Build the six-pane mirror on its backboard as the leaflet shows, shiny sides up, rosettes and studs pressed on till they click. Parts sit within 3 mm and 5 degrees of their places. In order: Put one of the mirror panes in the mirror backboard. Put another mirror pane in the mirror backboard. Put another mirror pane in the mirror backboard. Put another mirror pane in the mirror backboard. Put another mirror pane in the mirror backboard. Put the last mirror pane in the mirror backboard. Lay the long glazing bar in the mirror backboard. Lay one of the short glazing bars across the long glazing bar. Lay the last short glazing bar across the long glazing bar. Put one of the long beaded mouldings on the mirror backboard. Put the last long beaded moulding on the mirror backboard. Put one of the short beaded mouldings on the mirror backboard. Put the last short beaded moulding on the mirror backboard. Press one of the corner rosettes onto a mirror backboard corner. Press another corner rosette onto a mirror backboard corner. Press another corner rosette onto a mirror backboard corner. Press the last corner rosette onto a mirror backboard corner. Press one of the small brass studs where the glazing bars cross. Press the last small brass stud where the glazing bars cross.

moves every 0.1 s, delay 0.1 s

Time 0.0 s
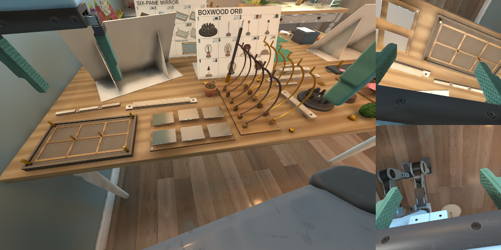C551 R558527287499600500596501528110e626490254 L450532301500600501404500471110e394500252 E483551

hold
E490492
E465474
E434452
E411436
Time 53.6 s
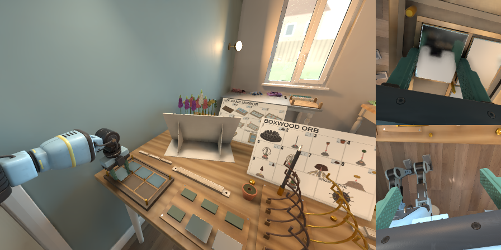C526 R582536245500600501595501470110e612494175 L415625368504600505553494585055e381560296 E517526

hold
hold
L501495500
L502484499
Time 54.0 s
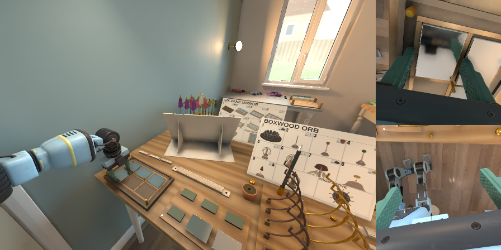C526 R582536245500600501595501470110e612494175 L416624368504600504553494585064e381560296 E517526

L508479495e497488499
L519482487500500501500
L531488479
L540493474499500501500
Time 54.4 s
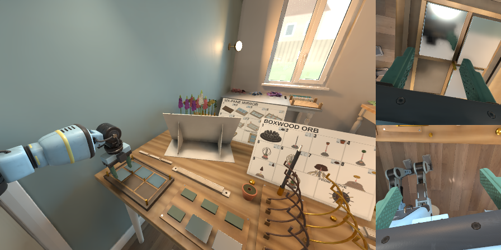C526 R582537245500600501595501470110e612494175 L422617364503600505553494585064e380556296 E517526

L544495472499500500503
L545496471499500500500
L545496470498501501500
L546496471
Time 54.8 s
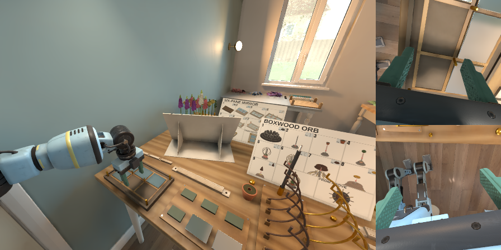C526 R582537245500600501595501470110e612494175 L441615351502600504553496585067e382556297 E517526

L546496471e518498512
L545496470499500500500e520496513
L545495471e524499514
L545496471498500501500
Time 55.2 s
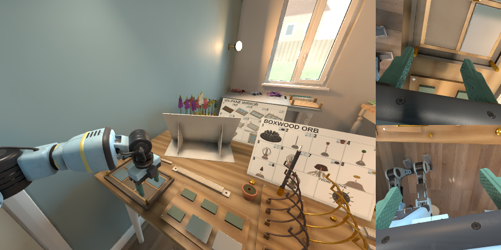C526 R582537245500600501595501470110e612494175 L461613338501600502554497584067e390556302 E517526

L545496471498501501503
L545496471
L542501473
L537513476499500500500
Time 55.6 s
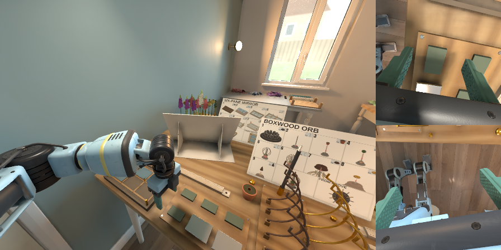C526 R582537245500600501595501470110e612494175 L481612326500600501554499584070e403557308 E517526

L536512478e533505508
L540498477500499500500
L540489477
L536492478500499500500
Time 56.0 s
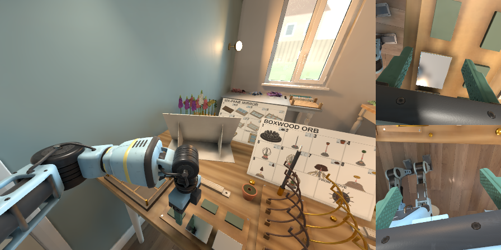C526 R582537246500600501595500470110e612494175 L498614315500600500553500585070e418559312 E517526

L525500485
L511511494
L502514499
L500508499
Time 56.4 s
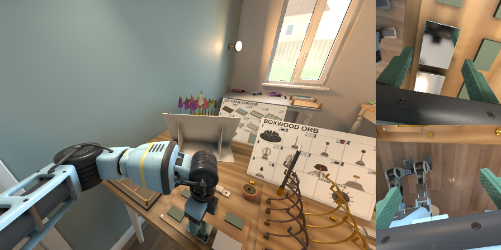C526 R582537246500600501595501470110e612494175 L507615310500600500553500585070e430560313 E517526

hold
L500500500
hold
hold
L500511500
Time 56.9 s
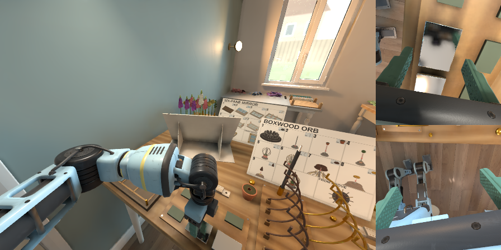C526 R582537246500600501595501470110e612495175 L507616310500600500553500585070e429561313 E517526

L499521500500499500500
L499521500
L500515501
L500508500
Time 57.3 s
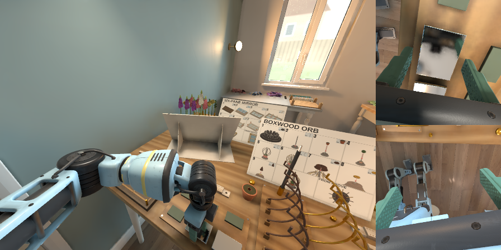C526 R582537246500600501595501470110e612495175 L506623310500600500552500585070e429565312 E517526

hold
L500500500
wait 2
L500500500500500500460
L500500500500500500460
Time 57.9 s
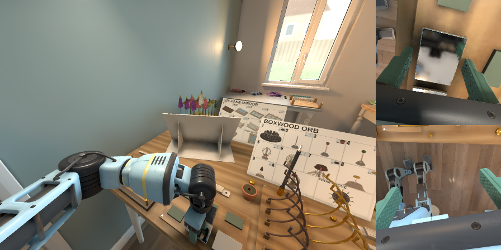C526 R582537246500600501595501470110e612495175 L506625310500600500552500585070e429566312 E517526

L500500500500500500460
L500500500500500500460
L500500500500500500490
L500500500500500500490
L500500500500500500490
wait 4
L499488501
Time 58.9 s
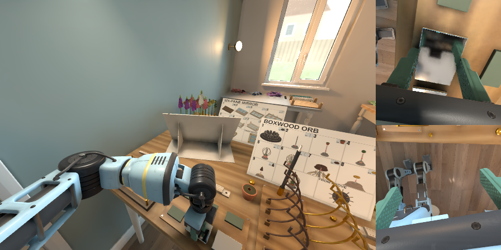C526 R582537246500600501595501470110e612495175 L506625310500600500552500585055e429566312 E517526

L496477503e496484503
L488474508
L477476514
L467480522
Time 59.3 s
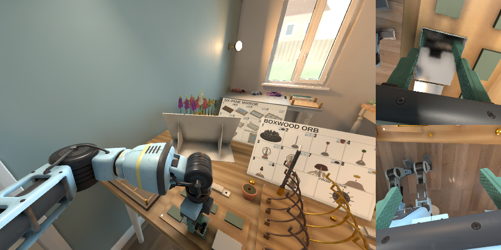C526 R582536245500600501595501470110e612494175 L501614313500600500552500585055e423559313 E517526

L459487527
L455493528
L455498528
L455500529
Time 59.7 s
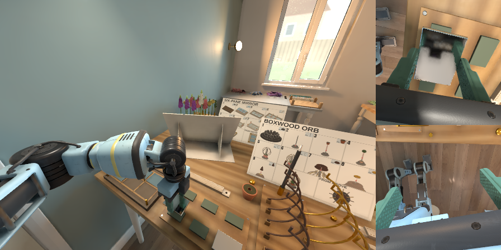C526 R582536245500600501595501470110e612494175 L482611325500600500552500585055e406557309 E517526

L454501530e466496487
L454500530e470494487
L454500530
L455500529
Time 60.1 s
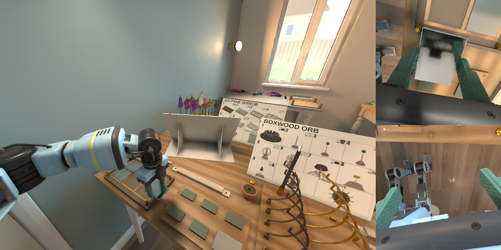C526 R582537246500600501595501470110e612495175 L464611337500600500552500585055e396556305 E517526

L455500529
L455500529501500500500
L455501528
L461503525
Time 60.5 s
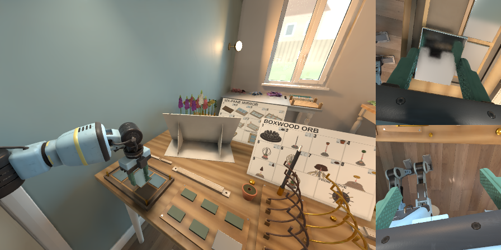C526 R582537246500600501595501470110e612495175 L444611350500600500552500585055e386555300 E517526

L469507520
L482513511
L494517504
L500512501
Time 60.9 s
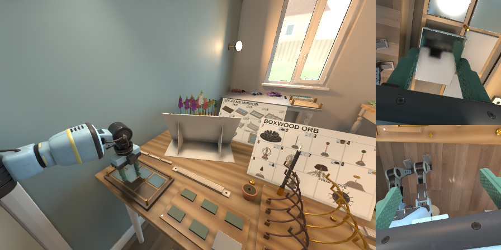C526 R582537246500600501595501470110e612495175 L433616357500600500552499585055e383557298 E517526

hold
hold
hold
L500506500502500498500e496499497
L500512500504500497500e493500495
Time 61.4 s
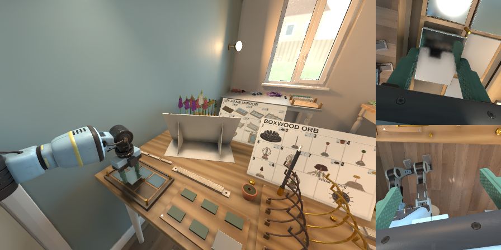C526 R582537246500600501595501470110e612495175 L433618358500600501552499585055e383558298 E517526

L500512499504500497500
L500509499504500498500
L500507500
L500507500
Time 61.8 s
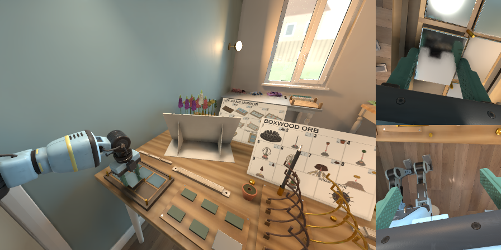C526 R582537245500600501595501470110e612494175 L433622357504600507552492585055e381558295 E517526

L500506500
L500505500
L500503500
hold
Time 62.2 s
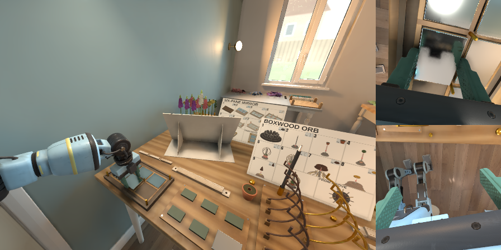C526 R582537245500600501595501470110e612494175 L433625357504600507552492585055e381559295 E517526

hold
L500500500500500499510
L500500500500500499509
L500501500500500500500
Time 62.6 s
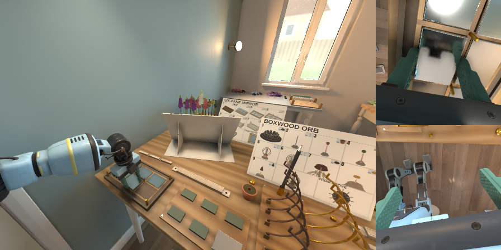C526 R582537245500600501595501470110e612494175 L433625357505600507552491585062e381559295 E517526

hold
L500494500
L500483500
L500473500500500500487
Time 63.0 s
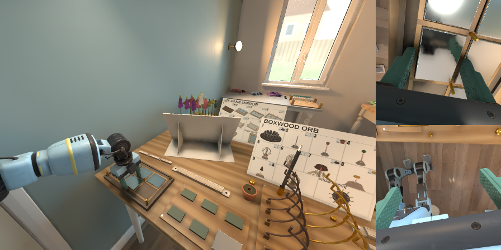C526 R582537245500600501595501470110e612494175 L433624357504600507552492585064e380559295 E517526

L500467498498500501500
L501461499497500502470
L502453501495500502500
L502469510494500500477
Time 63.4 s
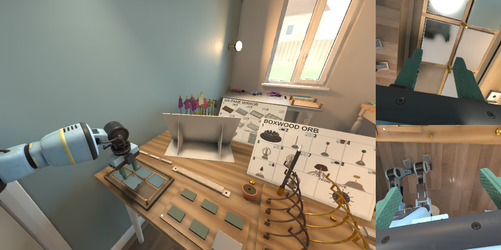C526 R582537245500600501595501470110e612494175 L433610357503600505552494585037e381555296 E517526

L503502525494500497500
L503529534495500495500
L503538534496500495500
L502534528498500496500
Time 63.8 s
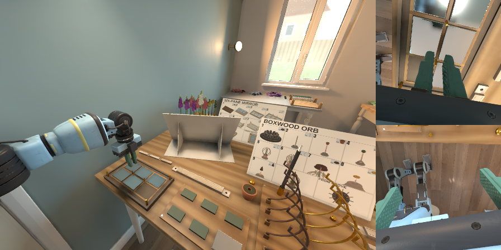C526 R582537245500600501595501470110e612494175 L434607366507600496552500585014e390554302 E517526

L501524519499501497500
L500515511
L500507505
hold
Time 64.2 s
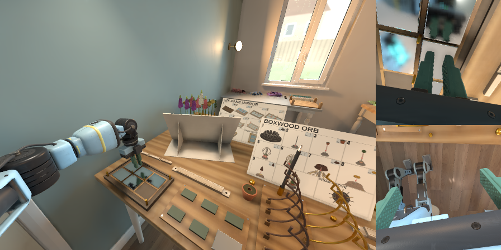C526 R582537245500600501595501470110e612494175 L435619375512599493553500585014e401560307 E517526

hold
hold
L500506500500499499500
L500512500
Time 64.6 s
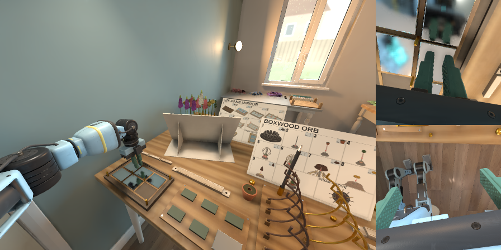C526 R582537245500600501595501470110e612494175 L435619375512599493553499585014e401560307 E517526

L500514500
L500511500
L499507501
L497502502
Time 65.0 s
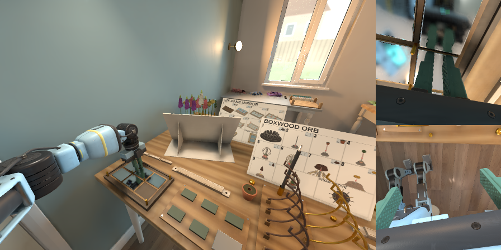C526 R582537245500600501595501470110e612494175 L435624375513599493552499585014e401562307 E517526

L497500502
L497500502
hold
hold
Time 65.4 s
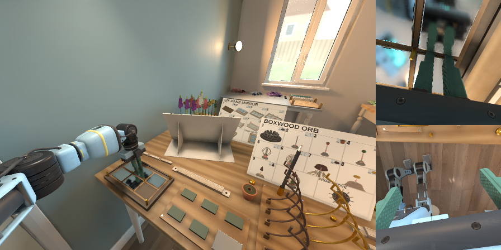C526 R582537245500600501595501470110e612494175 L434625376513599493552499585014e402562307 E517526

L501499500
L502499499
L501499499
hold
hold
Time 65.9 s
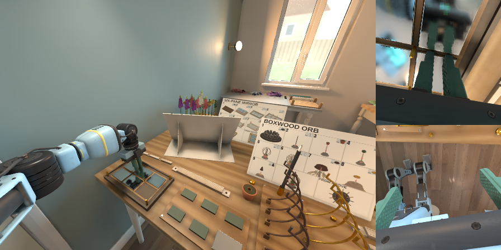C526 R582537245500600501595501470110e612494175 L434624376512599493552499585014e402562307 E517526

hold
L501489499500500500503
L503477497500500500537
L508473488500500501500e487485496
L515475478501500502539
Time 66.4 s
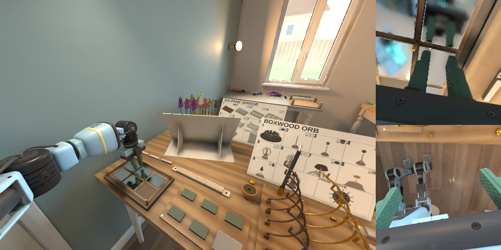C526 R582537245500600501595501470110e612494175 L434619375512599493552499585030e400560307 E517526

L522482467501500502500
L527489460501500502500
L530494457501500502500
L531497456501500503500
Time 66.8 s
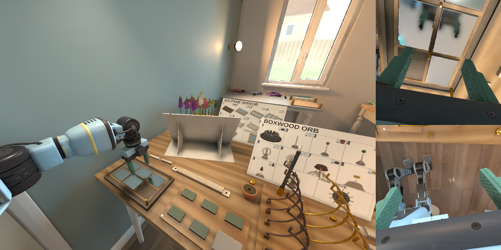C526 R582537245500600501595501470110e612495175 L444611362509599496552499585069e392556303 E517526

L531499455500500503500
L531500455500500502500
L530500455501500502500
L530499456501500503500e508497505
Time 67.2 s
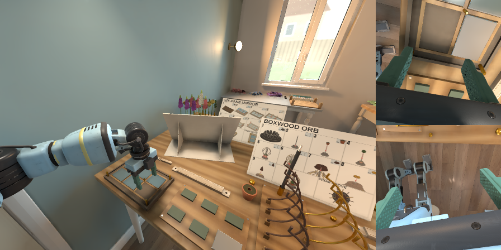C526 R582537245500600501595501470110e612495175 L457610342505600498552499585069e389556302 E517526

L530499458501500503500
L528499462501500502500
L521500470
L514500479500501501500
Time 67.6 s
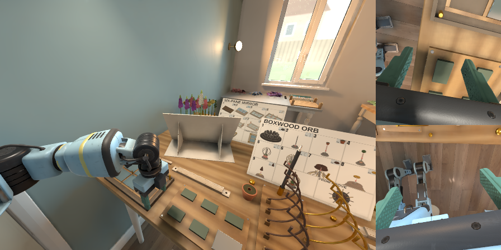C526 R582537245500600501595501470110e612494175 L471610322501600500552499585069e396556305 E517526

L507500489
hold
hold
hold
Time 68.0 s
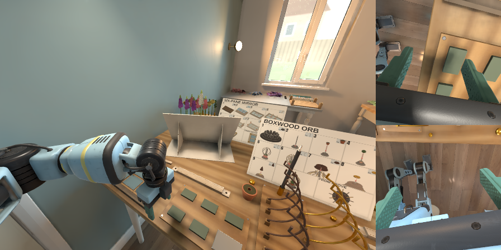C526 R582537245500600501595501470110e612494175 L474610318500600500553499585069e397556306 E517526

B499498504
B497492517
B494483534
B492475548
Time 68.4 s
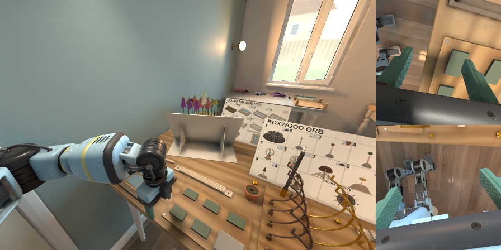C526 R582537245500600501595500470110e613494175 L474610318501600500553500585069e398556305 E517526

B491472555
B491471556
B491473552
B493479541
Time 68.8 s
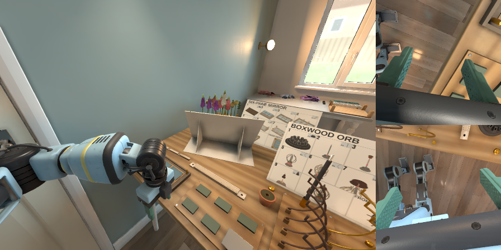C526 R582537245500600501595501470110e612494175 L474610318500600500553499585069e397556306 E517526

B496488526
hold
hold
hold
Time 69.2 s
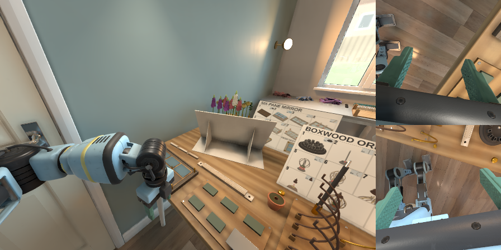C526 R582537245500600501595501470110e612494175 L474610318500600500553499585069e397556306 E517526

hold
hold
hold
hold
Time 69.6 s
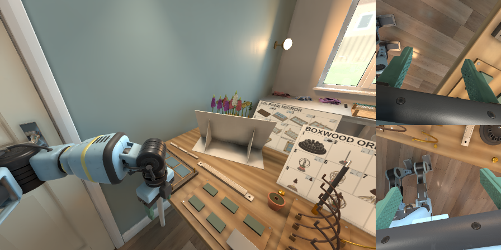C526 R582537245500600501595501470110e612495175 L474610318500600500553500585069e397556306 E517526

E496500
E480500
E460500
E449500
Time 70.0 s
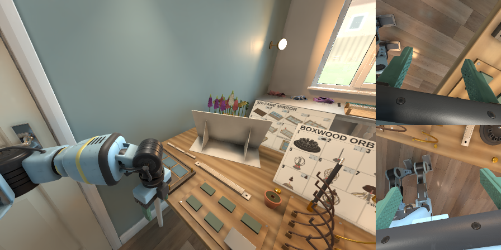C526 R580537251500600501597501477110e616495184 L467610316500600500547500588069e392556299 E513526

E459500
hold
hold
hold
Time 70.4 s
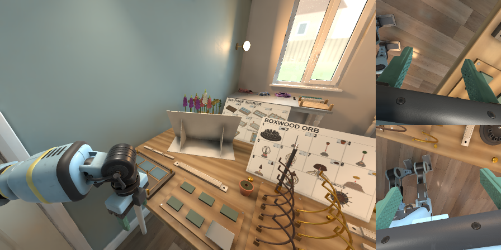C526 R576537263499600501600501490110e620495200 L455610311500600500534500594069e383556284 E505526

hold
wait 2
L512500499500501500500
L526500497500503500500
L538500497500504500500
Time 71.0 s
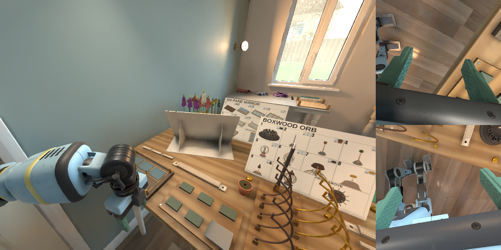C526 R576537263500600501600501491110e621495201 L459610311500600500535500594069e387556286 E505526

L545500496500505500500
L548501495500506500500
L549501495500506500500e546499519
L550500496500505500500
